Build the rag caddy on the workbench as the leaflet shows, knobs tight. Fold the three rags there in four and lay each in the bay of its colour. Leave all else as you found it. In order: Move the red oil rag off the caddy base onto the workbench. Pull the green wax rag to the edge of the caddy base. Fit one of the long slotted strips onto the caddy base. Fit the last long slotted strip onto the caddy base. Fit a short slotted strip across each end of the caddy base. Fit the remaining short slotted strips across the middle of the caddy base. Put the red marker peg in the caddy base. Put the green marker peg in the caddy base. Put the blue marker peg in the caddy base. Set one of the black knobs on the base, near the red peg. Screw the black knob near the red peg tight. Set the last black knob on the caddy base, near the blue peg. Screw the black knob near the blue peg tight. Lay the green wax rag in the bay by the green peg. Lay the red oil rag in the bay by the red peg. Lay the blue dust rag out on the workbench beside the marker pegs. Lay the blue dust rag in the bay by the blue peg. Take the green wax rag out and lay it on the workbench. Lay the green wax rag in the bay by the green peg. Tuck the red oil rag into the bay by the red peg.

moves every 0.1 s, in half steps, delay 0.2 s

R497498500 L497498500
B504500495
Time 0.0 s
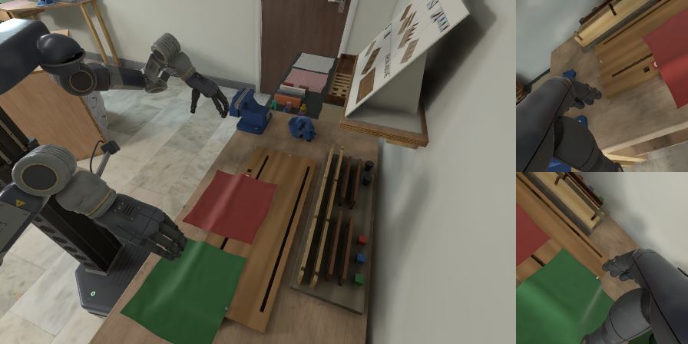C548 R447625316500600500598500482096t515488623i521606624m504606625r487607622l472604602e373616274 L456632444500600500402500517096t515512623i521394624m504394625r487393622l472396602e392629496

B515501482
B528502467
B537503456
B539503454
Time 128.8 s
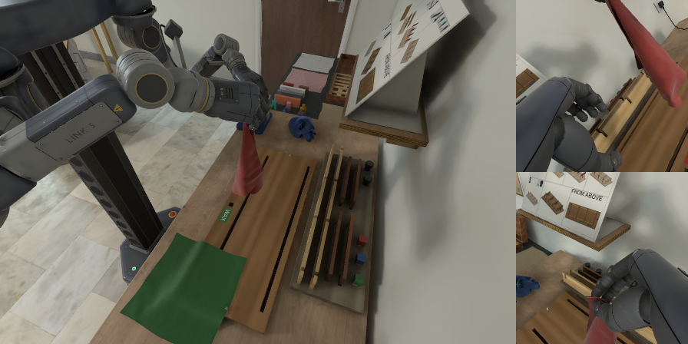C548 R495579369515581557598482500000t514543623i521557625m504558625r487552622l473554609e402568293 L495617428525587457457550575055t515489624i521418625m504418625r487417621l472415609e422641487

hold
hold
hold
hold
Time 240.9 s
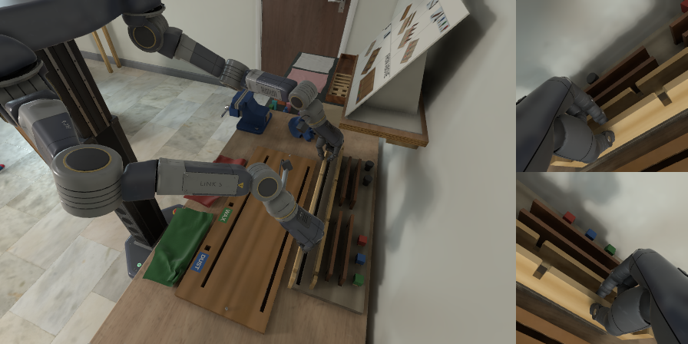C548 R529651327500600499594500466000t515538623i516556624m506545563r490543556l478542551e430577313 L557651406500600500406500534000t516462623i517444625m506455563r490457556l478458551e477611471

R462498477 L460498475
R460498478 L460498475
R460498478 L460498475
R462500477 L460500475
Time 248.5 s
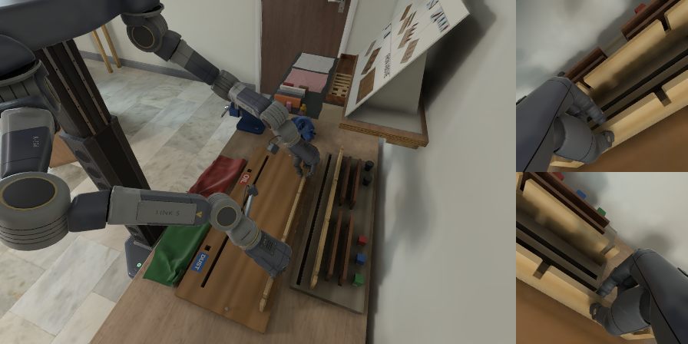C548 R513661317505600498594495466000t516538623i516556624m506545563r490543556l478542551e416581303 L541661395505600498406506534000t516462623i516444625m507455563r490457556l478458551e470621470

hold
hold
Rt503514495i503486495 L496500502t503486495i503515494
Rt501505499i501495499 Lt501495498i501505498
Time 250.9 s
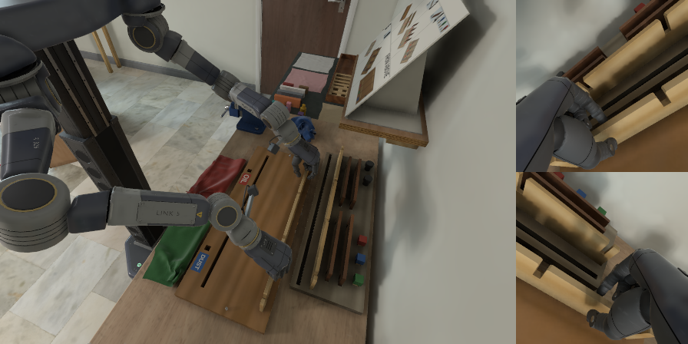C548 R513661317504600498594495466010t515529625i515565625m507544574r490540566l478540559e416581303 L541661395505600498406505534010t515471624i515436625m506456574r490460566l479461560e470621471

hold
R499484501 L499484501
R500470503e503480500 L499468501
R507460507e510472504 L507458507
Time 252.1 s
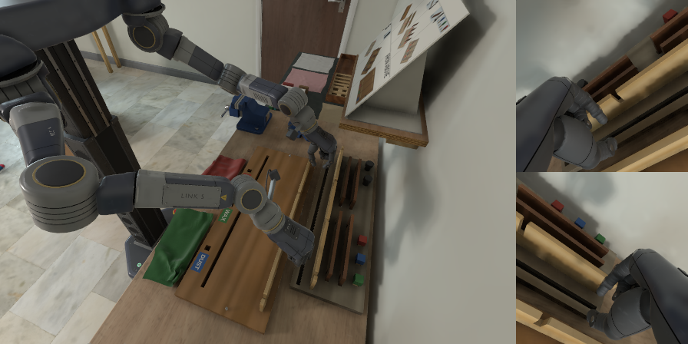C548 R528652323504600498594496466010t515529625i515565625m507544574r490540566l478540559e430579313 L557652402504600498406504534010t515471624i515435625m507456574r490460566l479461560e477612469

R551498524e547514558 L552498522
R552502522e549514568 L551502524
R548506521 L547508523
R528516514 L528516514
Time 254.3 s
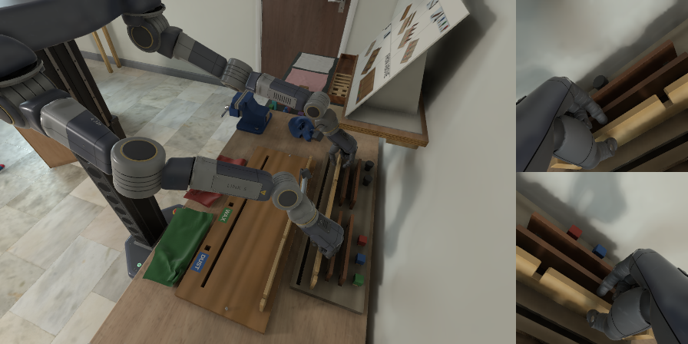C548 R546660331504600498594495466010t515529625i515565625m507544574r490540566l478540559e443587333 L574660409505600498406505534010t515471624i515435625m507456574r490460566l479461560e480605461

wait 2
Rt500506500i501497501 Lt500496500i500503500
hold
Rt500505500i501495500 Lt499496500i500503500
Rt500505500i500493500 Lt499496500i500503500
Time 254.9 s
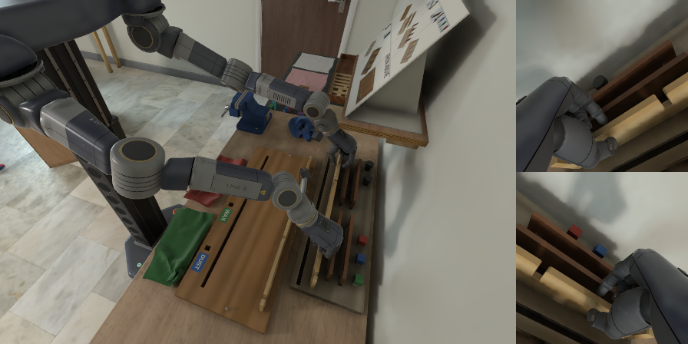C548 R546660331504600498594495466007t515532625i516563626m507544574r490540566l478540559e443587333 L574660409505600498406505534008t515469624i515437625m507456574r490460566l479461560e480605461

Rt500505500i500494500 Lt500496500i500503500
Rt500505500i501494500 Lt500496500i500504500
R494498500t500505498i501494498 Lt500496500i500504500
Rt501513495i502485494m500500498r500500498l501500498 Lt500501500i500504500
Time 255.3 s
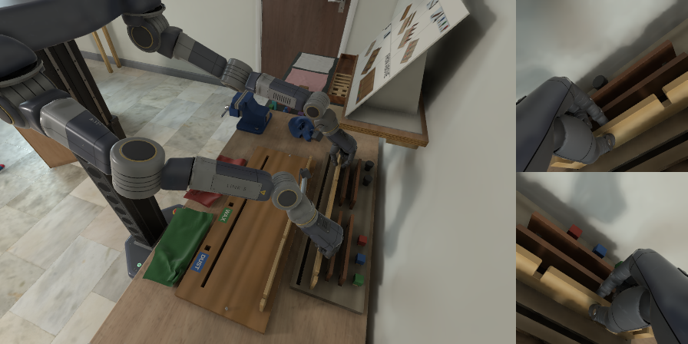C548 R546660331504600498594495466000t515537625i516558627m507544574r490540566l478540559e443587333 L574660409505600498406505534001t515464624i516441625m506456574r490460566l479461560e480605461

Rt502521491i504478490m500500497r500500497 Lt500497499
Rt502523490i504477489m500500497r500500497l501500497 Lt502487496i502510496m500500498r500499498l500499498
Ri504478490m500500497r500500497 Lt502479492i503517492m500500497r500500497l501500497
Rm500500497r500500497l501500498 Lt503477491i504520491m500500497r500500497l501500497
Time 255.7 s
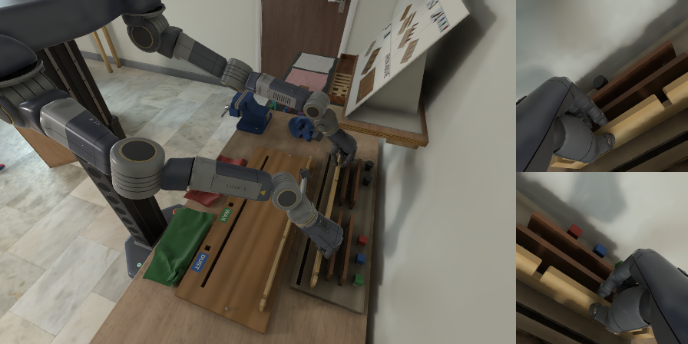C548 R546660331504600498594495466000t515538624i516556626m507544571r490540563l479540557e443587333 L574660409505600498406505534000t515464624i516444625m506456574r490460565l479461559e480605461

Rt502521491m500500497r500500497l500500498 Li504520491m500500497r500500497l501499497
Lm500500497r500500497l501499498
Rm500500497r500501497l500500498 Lm500500497r500500497l500500498
Lm500500497r500499497l500500498
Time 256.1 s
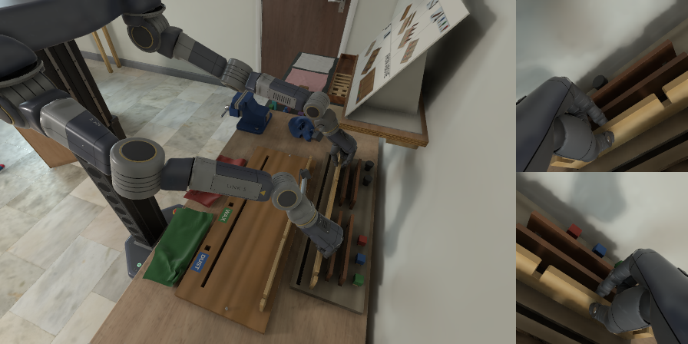C548 R546660330504600498594495466000t516538624i517556626m507544568r490540560l479540554e443587333 L574660409505600498406505534000t515462624i516444625m507456569r490460561l479460555e480605461

Rm500500497r500501498l500501498
Lm500500497r500499497l500499498
Rm500501498r500501498l500501499
Lm500500497r500499498l500499498
hold
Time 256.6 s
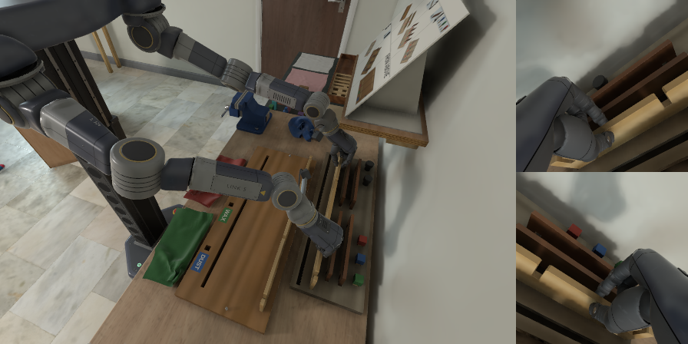C548 R546660330504600498594495466000t516538624i517556626m507544564r490541557l478541552e443587333 L574660409505600498406505534000t515462624i516444625m507456566r490459558l478459552e480605461

R495494503r499501499l500501499 L496492502
R495486503 L496486502m500499499r499499499l500499500
R496482502 L496482499
R494482500 L496480499
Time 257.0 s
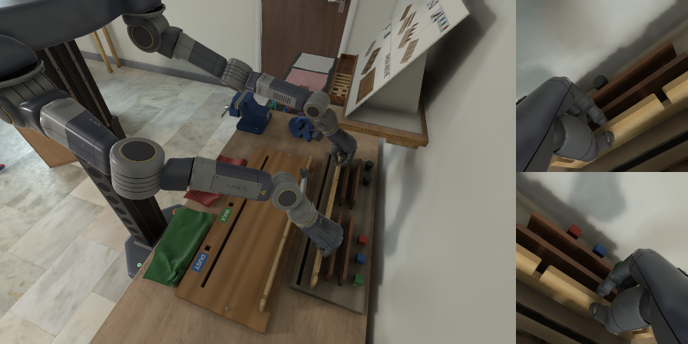C548 R546659331504600498594495466000t516538624i517556626m507545563r490543556l478542551e443587332 L574659409505600498406505534000t515462624i516444625m507455563r490458556l478458551e481605461

R494480500 L494480500
R496480502 L494482500
R496484502 L494486500
hold
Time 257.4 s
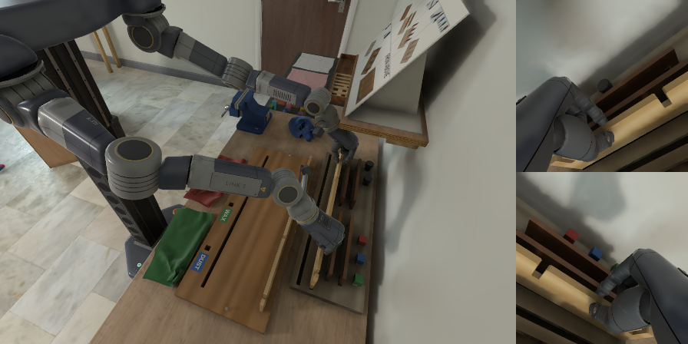C548 R546656331504600498594495466000t516538624i517556626m507545563r490543555l478542551e442585331 L574656409505600498406505534000t515462624i516444625m507455563r489457556l478458551e481604462

L497496500
hold
hold
R489484501 L490486499e504492504
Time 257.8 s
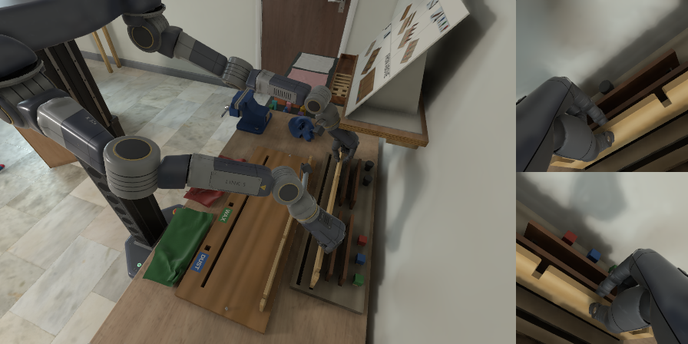C548 R546655331504600498594495466000t516538624i517556626m507545563r490543555l478542551e442585331 L574655409505600498406505534000t515462624i516444625m507455563r489457556l478458551e481604462

R483472498 L483472498
R471464496 L470464495
R458464493e472466456 L458464490
R453462490 L453464487
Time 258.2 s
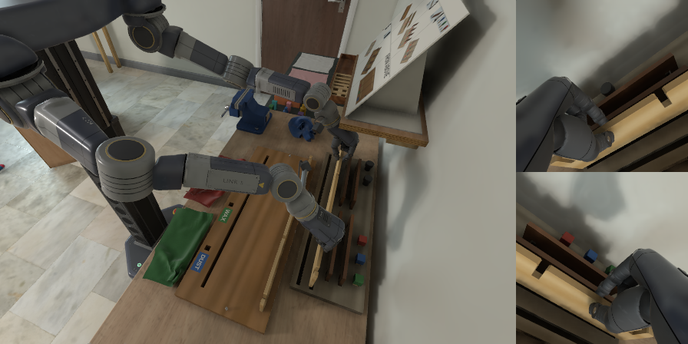C548 R543651330504600498594495466000t516538624i517556626m507545563r490543555l478542551e440581325 L571651408505600498406505534000t515462624i516444625m507455563r489457556l478458551e481604466

R451462489 L453462487
R453464490t503522491 L451464489
R454464489 L453466490
R453468490 L451468489
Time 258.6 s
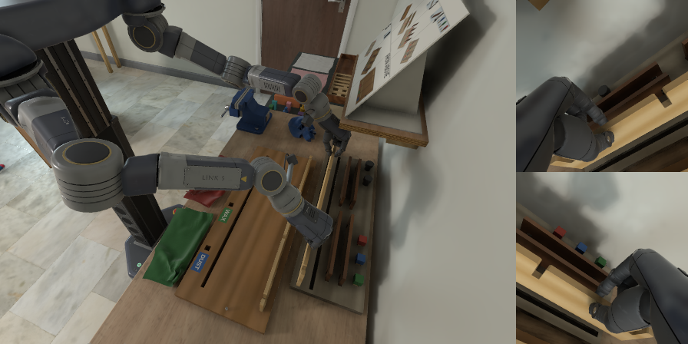C548 R533643327505600498594495466000t516538624i517556626m507545563r490543555l478542551e432573315 L562643406505600498406505534000t515462624i516444625m507455563r489457556l478458551e479607471

R450472490 L448472489
R444482491e464480471 L446482489
R441492491e461482471 L443492489e494512510
R443494489e462488474 L443496489
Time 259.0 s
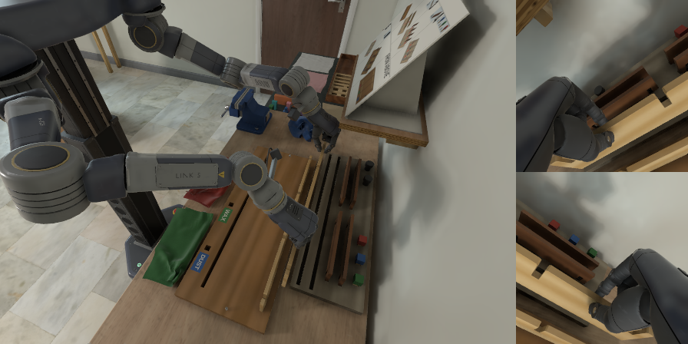C548 R522638325505600498594495466000t516538624i517556626m507545563r490543555l478542551e423568307 L551637403505600498406506534000t515462624i516444625m507455563r489457556l478458551e477610474

R444496491e462488477 L443498489
R442500493 L443500492
R442504499 L442504496
R445508505 L444508503
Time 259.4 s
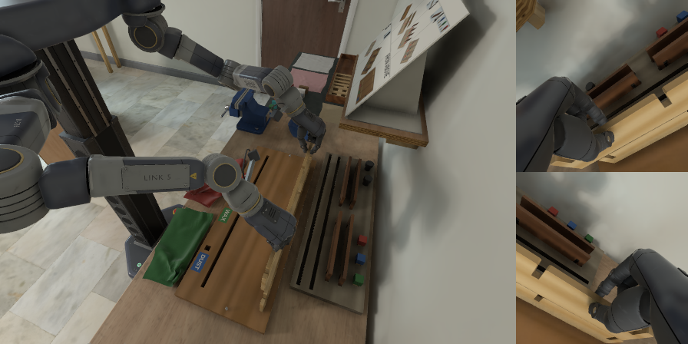C548 R512637323505600498594495466000t516538624i517556626m507545563r490543555l478542551e416565302 L540637401505600498406505534000t515462624i516444625m507455563r489457556l478458551e476612476

R447514512 L444514512
R447518517e471500488 L446518516
R447518517 L449518516e476524518
R447518517 L447520514e473522519
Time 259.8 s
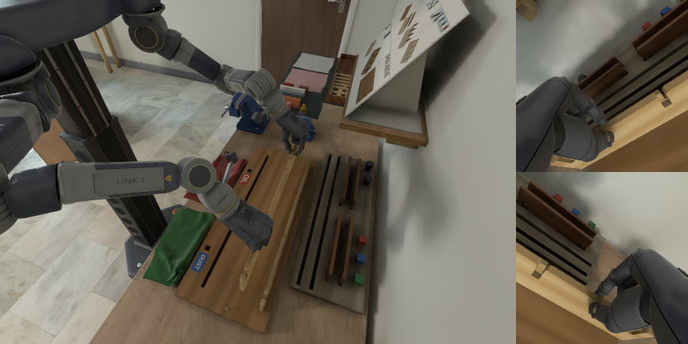C548 R499641324505600498594495466000t516538624i517556626m507545563r490543555l478542551e405565297 L527640402505600498406506534000t515462624i516444625m507455563r489457556l478458551e469620479

R446518516 L447518514
R446520516 L447518514
R449518516 L447518514
R449518516 L447520514
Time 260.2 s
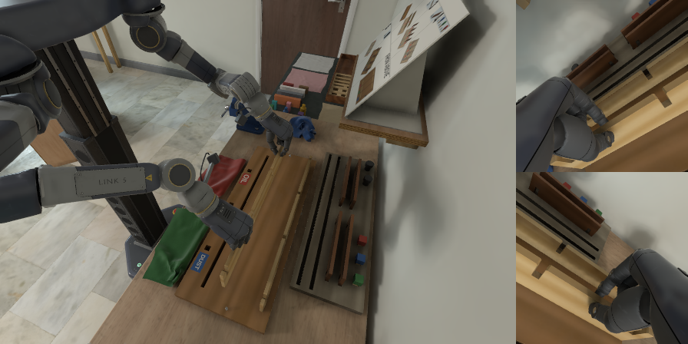C548 R487645327505600498594495466000t517538624i517556626m507545563r490543555l478542551e398568295 L516645405505600498406505534000t515462624i516444625m507455563r489457556l478458551e462626483

R449520516e474514493 L449522516
R453528514e477520496 L454528515e461524514
R461534514e481528497 L461534514e462524512
R478532510e489530498 L476534508
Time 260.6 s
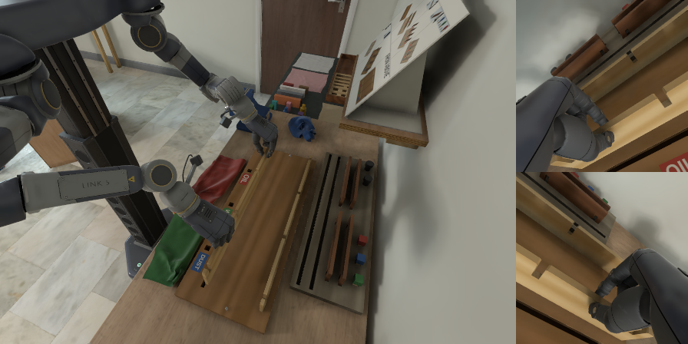C548 R476650330505600498594495466000t517538624i518556626m507545563r490543555l478542551e392572293 L505650408505600498406505534000t515462624i516444625m507455563r489457556l478458551e452632486

R490524505e501518501 L490524502
R497514503 L497514500
L499504501
hold
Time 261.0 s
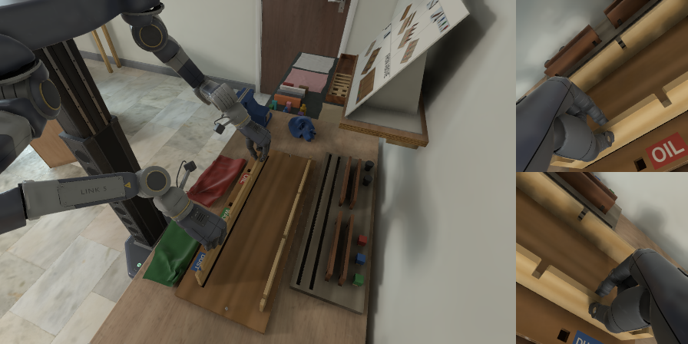C548 R473656331504600498594495466000t517538624i518556626m507545563r490543555l478542551e390576293 L502656409505600498406505534000t515462624i516444625m507455563r489457556l478458551e447635487

R497498503
hold
hold
R499500501500500497500 L499500501500500497500
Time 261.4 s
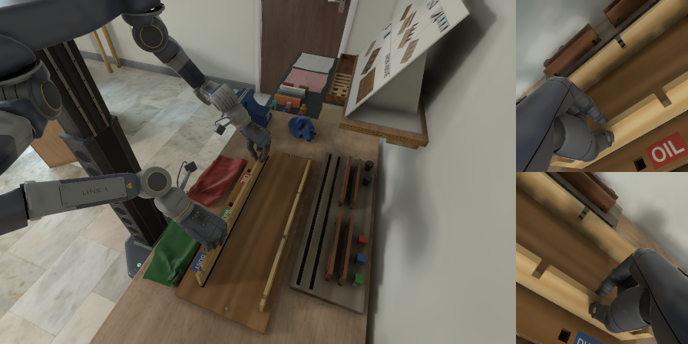C548 R473656331504600498594495466000t517538624i518556626m507545563r490543555l478542551e390576293 L502656409505600498406505534000t515462624i516444625m507455563r489457556l478458551e447635487

R499500501498500496500 L499502501498500496500
R499502501498500496500 L497502500
R499502501t504521491 L496502502
R499502501 L497504503
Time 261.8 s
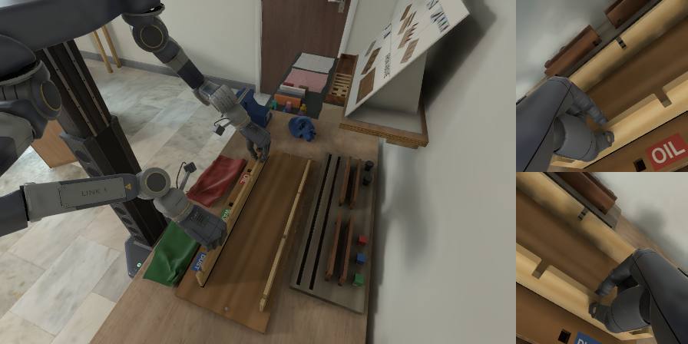C548 R474656331507600498594493466000t517538624i518556626m507545563r490543555l478542551e389578293 L502656409506600498406507534000t515462624i516444625m507455563r489457556l478458551e446636487

R497504503 L499504501
R497504503 L499504501
R499504501 L499504501
R499504501 L497504500
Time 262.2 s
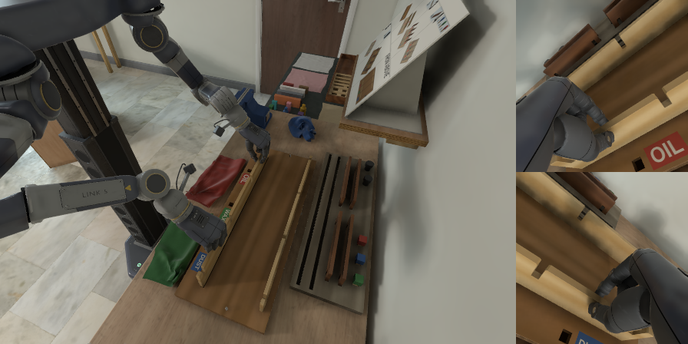C548 R474657331507600497594493466000t517538624i518556626m507545563r490543555l478542551e389579293 L502657409506600498406507534000t515462624i516444625m507455563r489457556l478458551e445636488

R499506501 L497506500
R499508501 L497508500
R499498501 L499500501500500500500
hold
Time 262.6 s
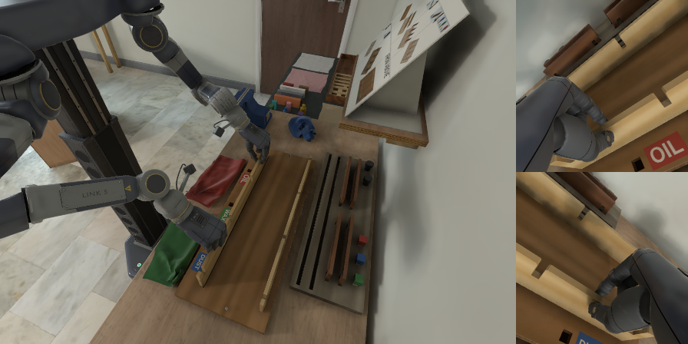C548 R474658331507600497594492466000t517538624i518556626m507545563r490543555l478542551e389580293 L502657409507600497406508534000t515461624i516444625m507455563r489457556l478458551e445637487

L500500500
hold
hold
hold
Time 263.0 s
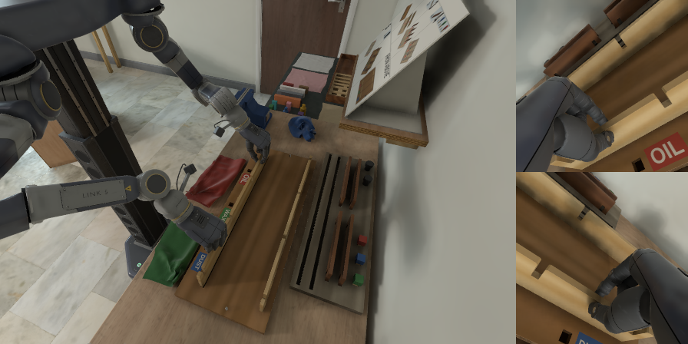C548 R474657331507600498594493466000t517538624i518556626m507545563r490543555l478542551e389579293 L502657409507600498406507534000t515462624i516444625m507455563r489457556l478458551e445637487

hold
R500498503 L499498501
R500496503 L499496501
hold
R499496501
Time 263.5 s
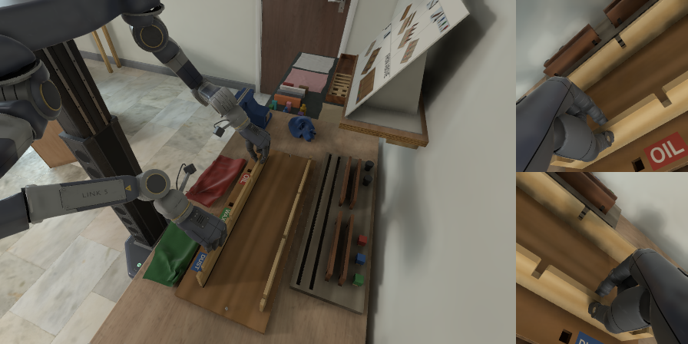C548 R474657331507600498594493466000t517538624i518556626m507545563r490543555l478542551e389579293 L502657409507600498406507534000t515462624i516444625m507455563r489457556l478458551e445637487

R499496501 L499496501
hold
R501498501
hold
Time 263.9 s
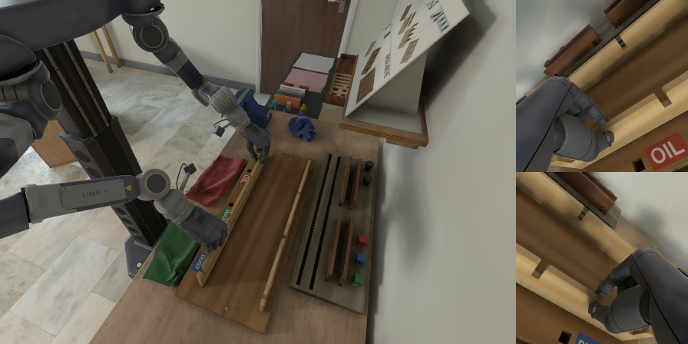C548 R474657331507600498594493466000t517538624i518556626m507545563r490543555l478542551e389579293 L502657409507600498406507534000t515462624i516444625m507455563r489457556l478458551e445636487

L499500501
hold
hold
hold
hold
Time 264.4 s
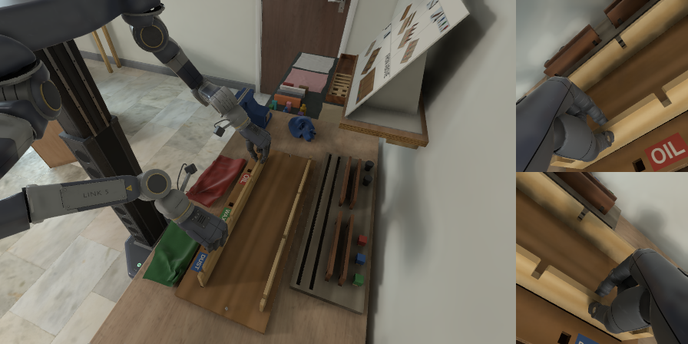C548 R474657331507600497594493466000t517538624i518556626m507545563r490543555l478542551e389579293 L502657409507600498406507534000t515462624i516444625m507455563r489457556l478458551e445636487

R500500503
L500500500
hold
hold
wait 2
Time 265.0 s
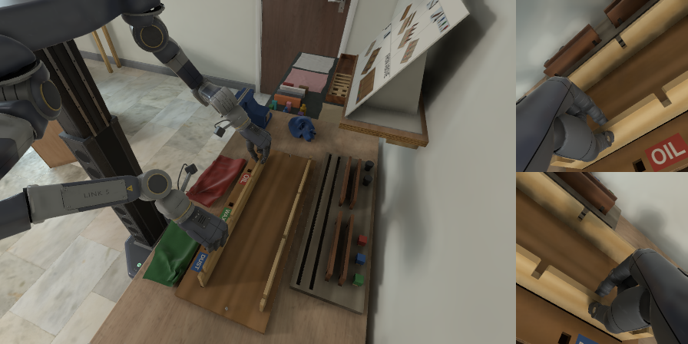C548 R474657331507600497594493466000t517538624i518556626m507545563r490543555l478542551e390579293 L503657409507600498406507534000t515462624i516444625m507455563r489457556l478458551e445636487

R496498504 L496498502
hold
Lt504479492
R497498503
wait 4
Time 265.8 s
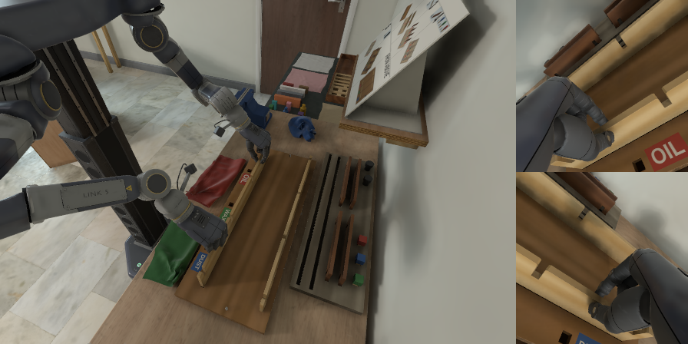C548 R474657331507600497594493466000t517538624i518556626m507545563r490543555l478542551e389579293 L502657409507600498406507534000t515462624i516444625m507455563r489457556l478458551e445636487

R497500503 L497500500
R497502503i503477489 L497502500
R500504503 L497504500
R500502503 L497504503
R499502501 L497504503
R497502503 L499504501
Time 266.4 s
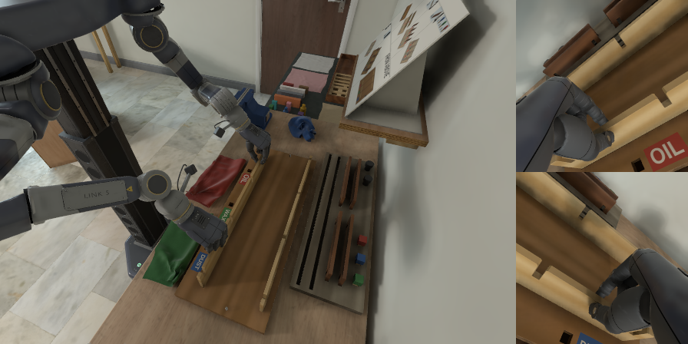C548 R474658331507600498594493466000t516538624i516556625m507545563r490543555l478542551e389580293 L502658409507600498406507534000t515462624i516444625m507455563r489457556l478458551e444637487

R499504501 L497504500
R499504501 L497504500
hold
R497502503 L499502501
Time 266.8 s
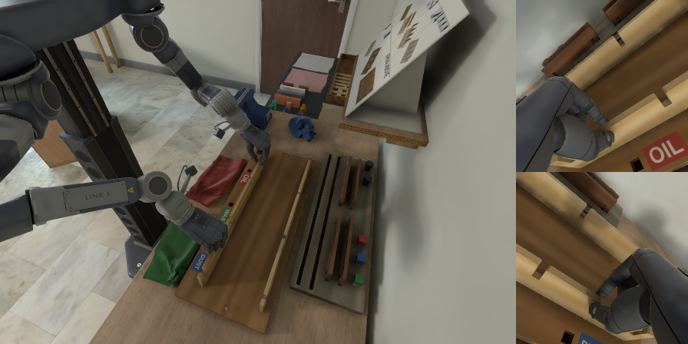C548 R474659331507600497594493466000t516538624i516556625m507545563r490543555l478542551e389581293 L502659409507600498406507534000t515462624i516444625m507455563r489457556l478458551e443637487

R497504503 L497504503
R497504503 L497504503
R499502501 L499504501
R499502501
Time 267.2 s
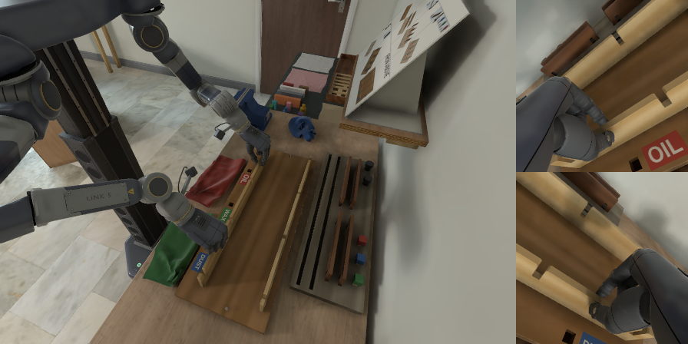C548 R474660331507600498594493466000t516538624i516556625m507545563r490543555l478542551e389582293 L502660409507600497406507534000t515462624i516444625m507455563r489457556l478458551e443638487

L499504501
R499502501
hold
hold
hold
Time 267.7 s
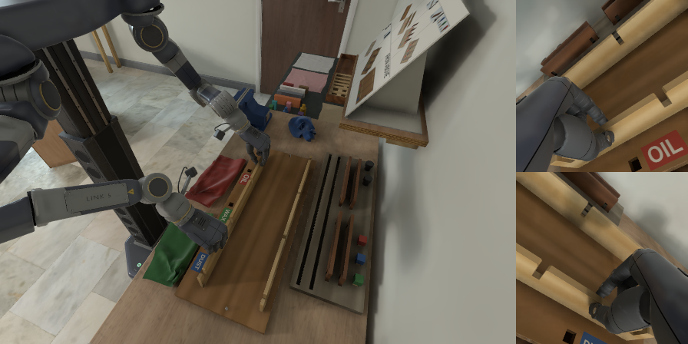C548 R474660331507600498594492466000t516538624i516555625m507545563r490543555l478542551e389582294 L502660409507600497406508534000t515462624i516444625m507455563r489457556l478458551e443638487

R499504501
R499506501 L499506501
L499508501
R499506501
hold
L499506501
R499504501 L499504501
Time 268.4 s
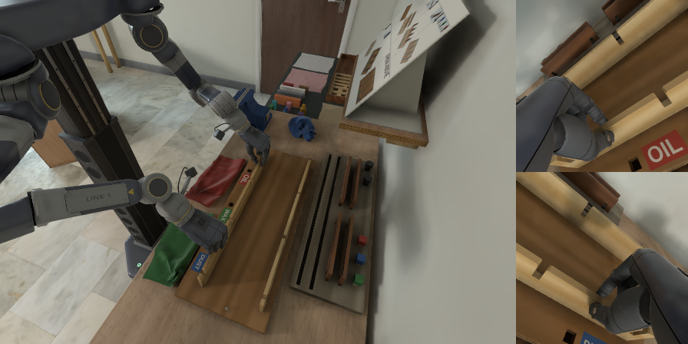C548 R474661331507600498594492466000t516538624i516555625m507545563r490543555l478542551e389583294 L502660409507600497406508534000t515461624i516444625m507455563r489457556l478458551e442638487

R499502501
R499500501 L499502501
L499500501
R499500501
hold
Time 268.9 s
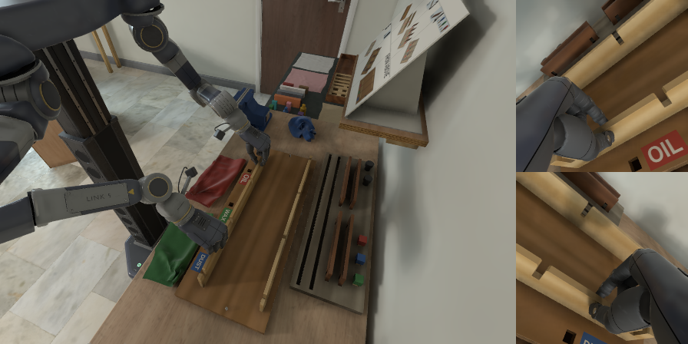C548 R474660331507600498594493466000t516538624i516555625m507545563r490543555l478542551e389582294 L502660409507600497406507534000t515461624i516444625m507455563r489457556l478458551e443638487

hold
Rt502511497i502489496 Lt502489496i502511496
Rt499500500i500499500 Lt500501500i500501500
Rt500499500i500501500 Lt500502500i500499500
Rt501498500i500502500 Lt500502500i499498500
Rt501497499i500503499 Lt500503500i499497500
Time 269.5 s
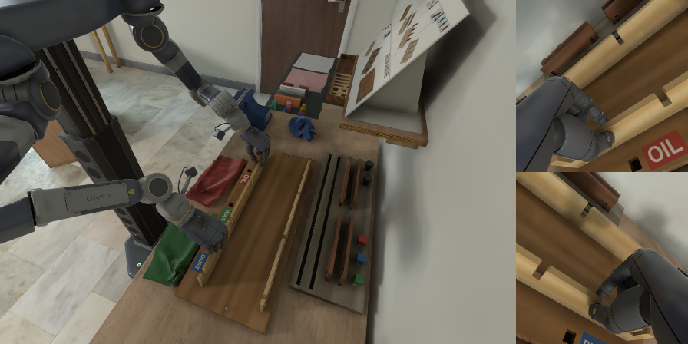C548 R474660331507600498594493466000t516536625i516557626m507545563r490543555l478542551e389582294 L502660409507600497406507534000t515464624i516442625m507455563r489457556l478458551e443638487

Rt500493500i499507500m500500502r500499502l500499501 L499500501t500507500i499493500m500500502r500501502l500501501
Rt499494500i499507500m500501504r500498506l501497503 Lm500502506r501503503l501502505
Rm500499504r500499504l500499504 Li500497500m500501504r500502506l501501503
Rm500498507r500499503l501499503 Lm499501506r500501504l501501505
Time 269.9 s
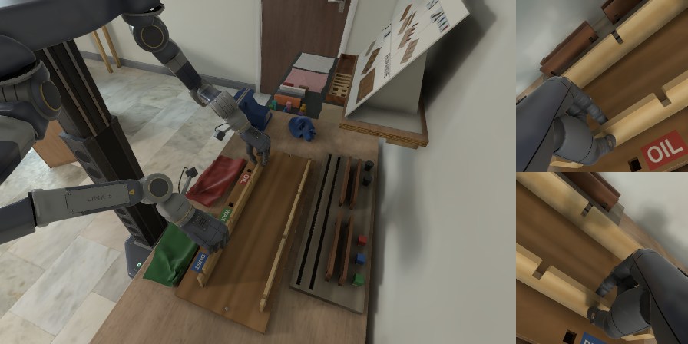C548 R474661331507600498594493466010t516530624i515563626m507545565r490541558l478540552e389582294 L502661409507600498406507534009t515470624i515436625m507456565r490459558l478459553e443638487

Rr500499505l500501504 Lm499500505l501501504
Rm499501503 Lm500500505r500500502
Rm499500502r500501503 Lr500500502l500500502
Rm500500502r500500502l500500501 Lm500500502r500500502
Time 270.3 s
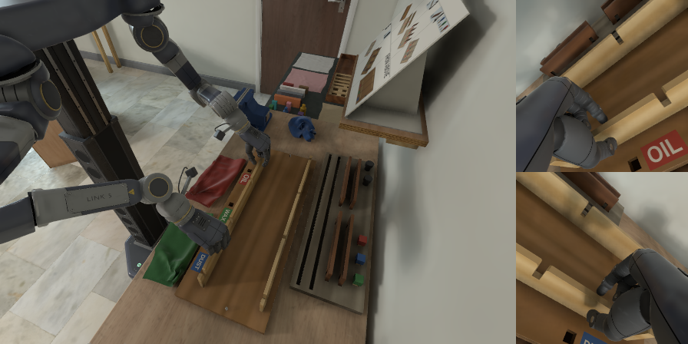C548 R474661331507600498594493466011t515529624i515565625m506544572r490540564l478540557e389582294 L502661409507600497406507534010t515471624i515435625m506457572r490460562l479461558e443638487

Rm500500502 Lr500500502l500500501
Rr500500501 Lr500500502
R500482503m500500501l501499501 L500482503
R504454504500500503500e514452496 L504454501500500503500
R518442510502498504500 L514444499502500504500
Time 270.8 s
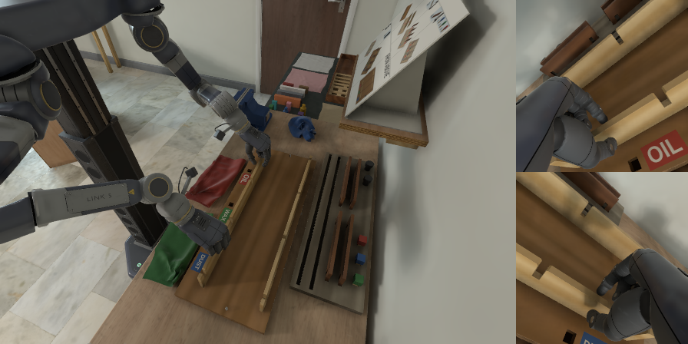C548 R474659331507600498594493466011t515528624i515565625m506544574r490540566l478540558e389582293 L503659409507600497406507534010t515471624i516435625m506457574r490460565l478461559e443637487

R541454520 L534454498
R557466526 L545466497
R561472528 L551472497e548468497
R545478521 L538478499
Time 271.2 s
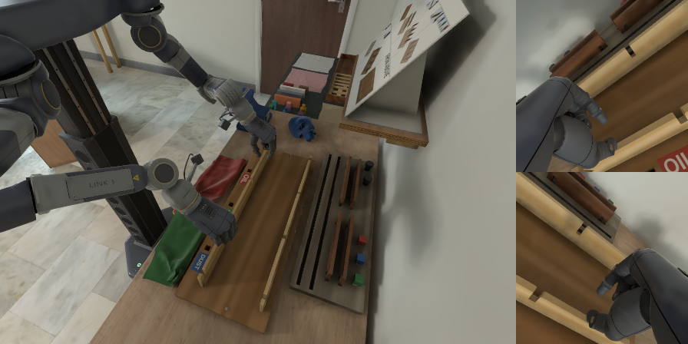C548 R482649335505600498594495467011t515528624i515565625m506543574r490540566l479540559e398573295 L509649409505600498406505534010t515471624i516435625m506457574r490460566l478461559e455631485

R521488513500500500500 L516488501
hold
hold
hold
